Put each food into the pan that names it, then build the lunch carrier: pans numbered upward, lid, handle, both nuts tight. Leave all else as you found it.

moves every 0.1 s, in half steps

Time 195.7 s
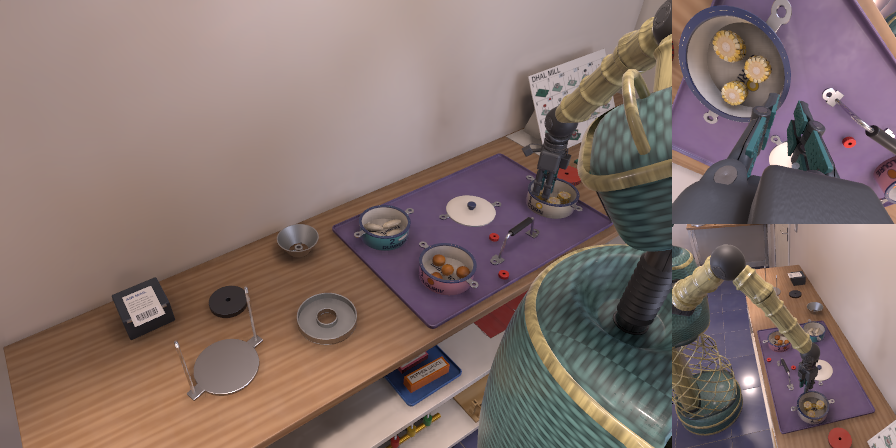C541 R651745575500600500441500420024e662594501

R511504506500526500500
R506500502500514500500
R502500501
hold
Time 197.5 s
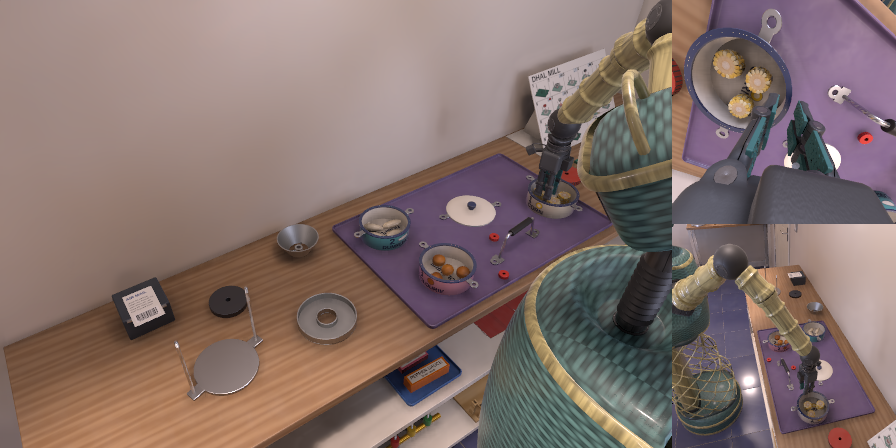C541 R653747576500600500431500428024e660594501

R499528497
R499548497e505530523
R501558498500502500500
R501550498
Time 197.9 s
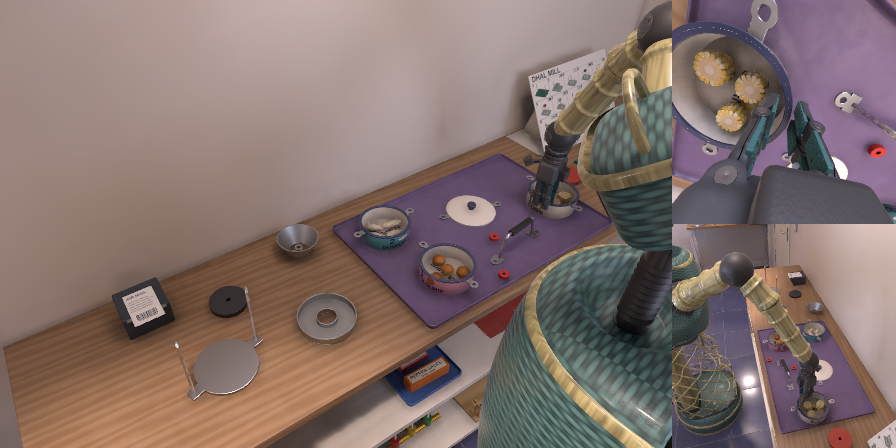C541 R653757575500600500430500428024e660600506

R499534497
R497514497
hold
hold
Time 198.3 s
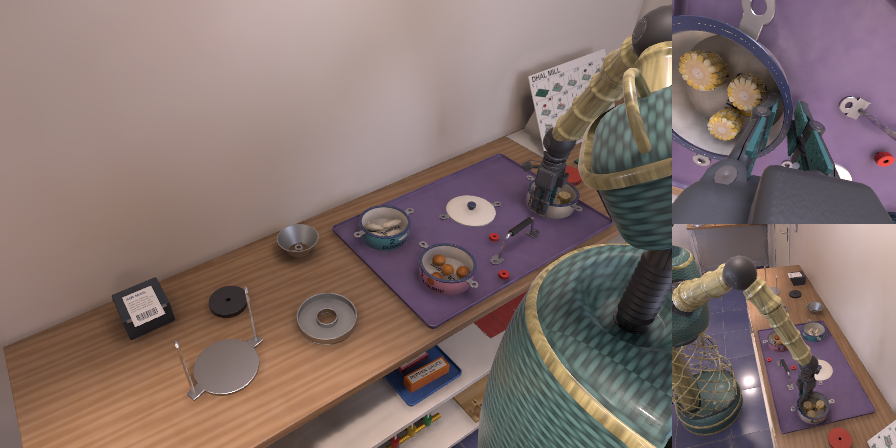C541 R653761575500600500430500428024e659603508

R499498497500500500476
hold
hold
R500498500
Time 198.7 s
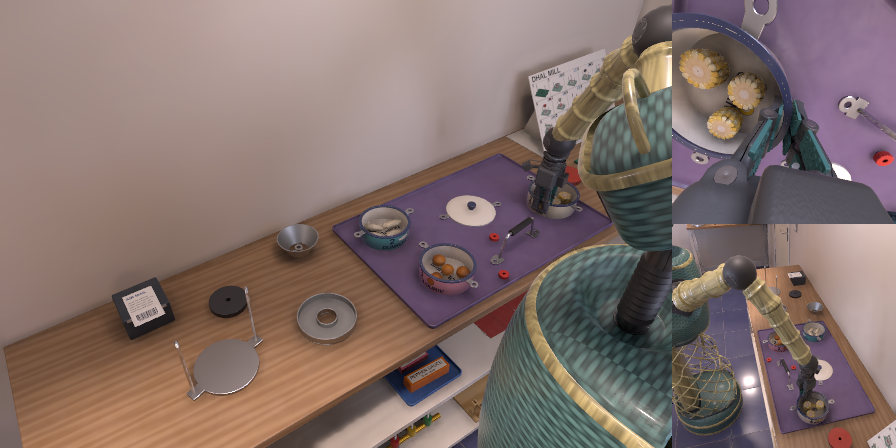C541 R653760575500600500430500428011e659603508

hold
hold
R500490500506500496500
R500480500510500491500
R498470499509500493500
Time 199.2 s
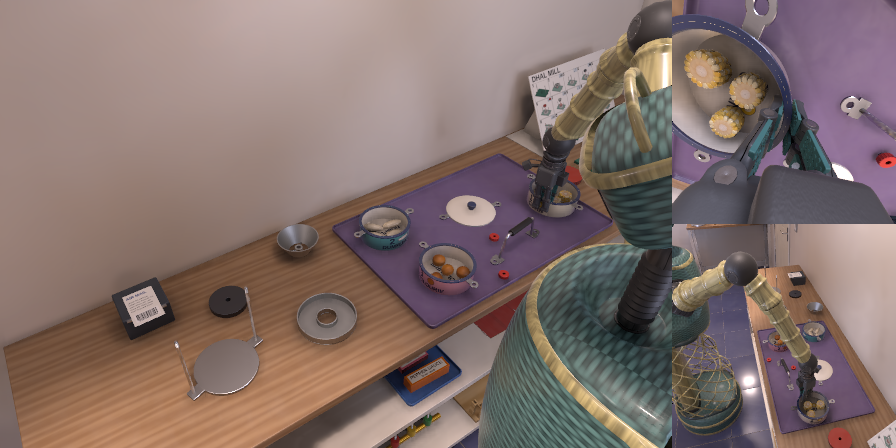C541 R653759576503600503430505428011e655601508

R499460497
R496440494503498497500e499466474
R491428490
R476418483501494498500
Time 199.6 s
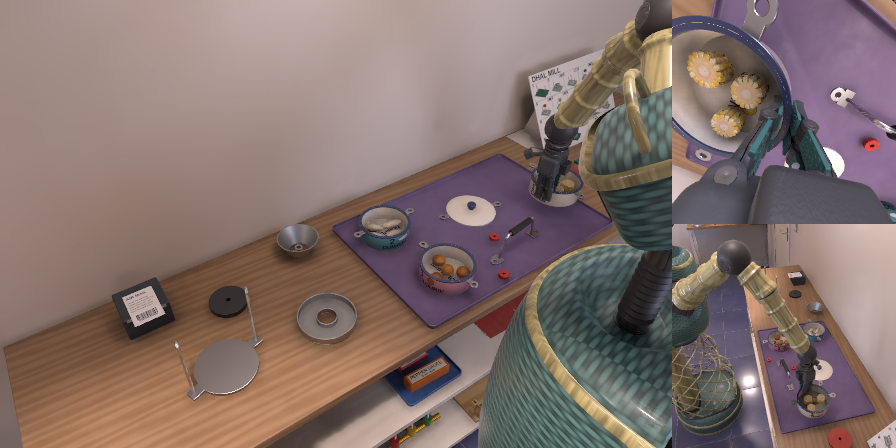C541 R652746574504600505431507428011e654592502

R459416473500490500500
R440432460501484498500e474444453
R425452448501480498500
R416468443500478500500
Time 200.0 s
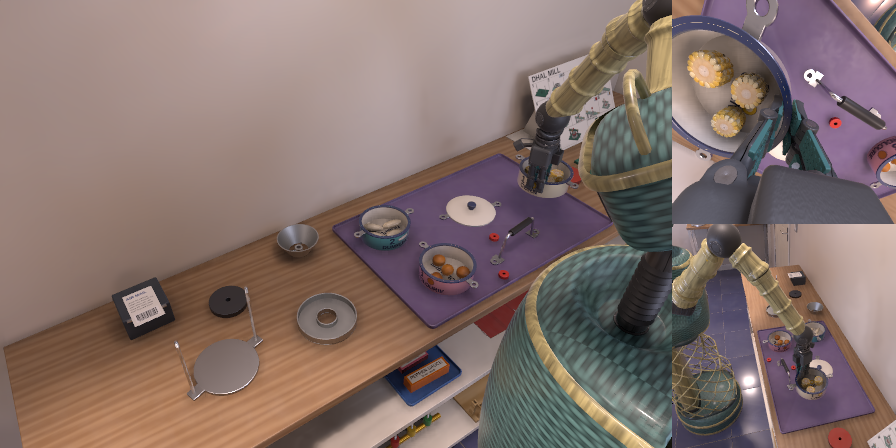C541 R640734567504600506440507421011e649580492

R413476440500478500500
R411482439500478500500e455470471
R411482439500478500500e459472471
R409482438500478500500e458474470
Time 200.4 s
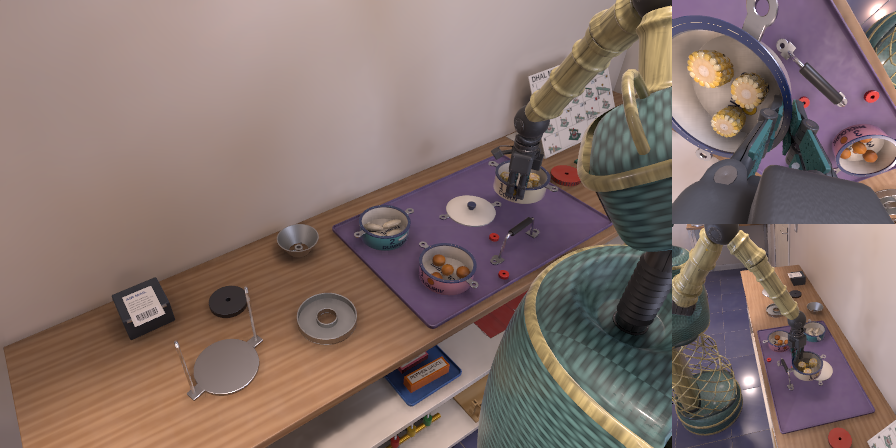C541 R619729552503600506456506411011e639573485

R411482439500478500500e456474469
R411480439500478500500e454476469
R411480439500478500500e454476469
R411482439502478501500e456478468
